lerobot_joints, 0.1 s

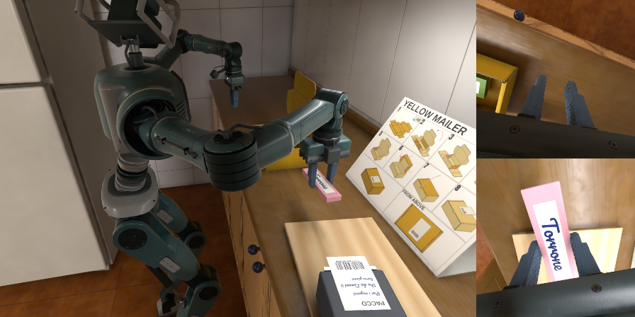R joints 112 72 -106 103 -83 92 -55, 430 -383 123, 2 0 -100, 100 -7 2, 39. L joints 122 54 -110 120 -71 86 -118, 381 211 150, 1 -1 -100, 0 100 -1, 26. Torso joints 401. Base. Camera 41 -929 552, 26 83 -49, 95 -31 -2
{"right_j1.pos": 112.2, "right_j2.pos": 72.0, "right_j3.pos": -105.9, "right_j4.pos": 103.1, "right_j5.pos": -82.6, "right_j6.pos": 92.5, "right_j7.pos": -55.4, "right_grip.pos": 35, "left_j1.pos": 121.8, "left_j2.pos": 53.8, "left_j3.pos": -110.2, "left_j4.pos": 119.5, "left_j5.pos": -71.2, "left_j6.pos": 85.9, "left_j7.pos": -118.4, "left_grip.pos": 24, "t1.pos": 401.4, "forward.pos": 0.0, "left.pos": 0.0, "turn_left.pos": 0.0}

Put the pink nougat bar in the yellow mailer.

{"right_j1.pos": 110.8, "right_j2.pos": 66.6, "right_j3.pos": -104.0, "right_j4.pos": 108.6, "right_j5.pos": -80.8, "right_j6.pos": 91.1, "right_j7.pos": -42.1, "right_grip.pos": 34, "left_j1.pos": 121.8, "left_j2.pos": 53.8, "left_j3.pos": -110.2, "left_j4.pos": 119.6, "left_j5.pos": -71.2, "left_j6.pos": 85.9, "left_j7.pos": -118.4, "left_grip.pos": 24, "t1.pos": 401.4, "forward.pos": 0.0, "left.pos": -0.1, "turn_left.pos": 0.0}
